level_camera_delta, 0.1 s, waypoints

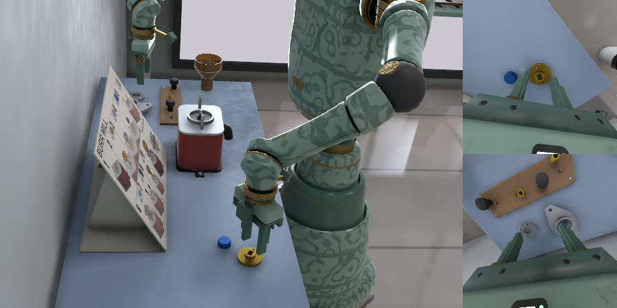R -196 792 1647, 0 100 0, -8 0 -100, 73. L 119 851 995, 1 100 0, 57 0 -82, 43. Base. Camera 1677, 4 54 84, 100 -8 0

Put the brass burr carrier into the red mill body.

R475547545500509501500 L499503499500501501500 B500500500
